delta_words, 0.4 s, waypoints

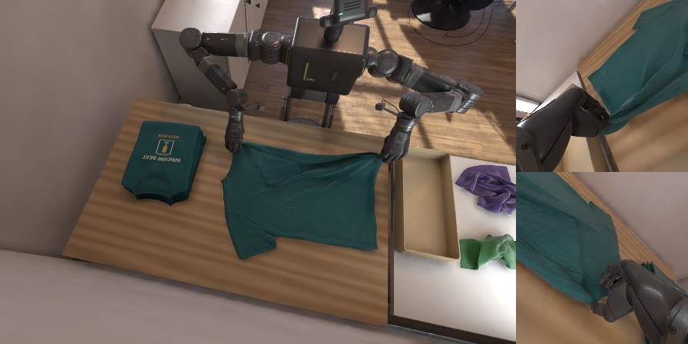R -95 1045 587, -1 100 -7, -12 -7 -99, 37, tips 15 21 124, 21 73 125, 4 72 125, -13 72 122, -28 73 110. L 473 922 474, 1 100 3, 29 -3 96, 0, tips 14 -42 124, 21 -55 127, 4 -54 126, -13 -47 121, -28 -49 109. Base. Camera 1070, -1 92 40, 100 1 0

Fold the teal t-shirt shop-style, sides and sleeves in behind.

R up 1 away 1 tipaway 0 close 1t500500500i499500500m500501500r500500500l500500500 L right 0 tipaway 0 open 1t506464480i498523489m501511494r500500500 B500500500
